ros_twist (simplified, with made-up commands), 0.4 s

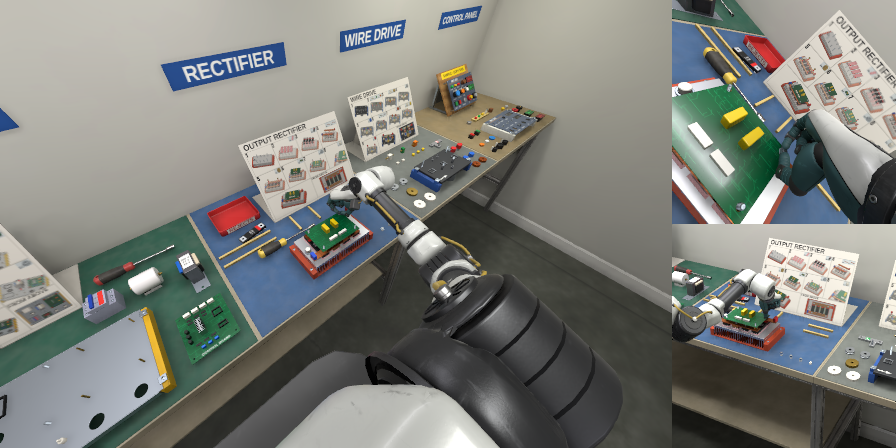R 509 -442 83, 7 2 -100, 94 34 8, 0, tips 15 36 106, 19 55 108, 7 44 64, -10 41 57, -22 41 52. Base. Head -39 48. Camera 51 -55 698, 52 -42 -75, -63 -77 0

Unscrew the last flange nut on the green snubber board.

twist: {linear: {x: 0.003, y: 0.004, z: 0.000}, angular: {x: 0.01, y: 0.01, z: 1.31}}
gripper: {position: 0.000}
thumb: {thumb_x: 0.000, thumb_y: 0.001, thumb_z: -0.001}
index: {index_x: 0.002, index_y: -0.003, index_z: -0.001}
middle: {middle_x: 0.000, middle_y: -0.001, middle_z: 0.002}
ring: {ring_x: -0.002, ring_y: 0.002, ring_z: 0.001}
little: {little_x: -0.001, little_y: 0.001, little_z: 0.002}
cmd_vel: {linear: {x: 0.000, y: 0.000}, angular: {z: 0.000}}
head: {pan: 0.00, tilt: 0.00}
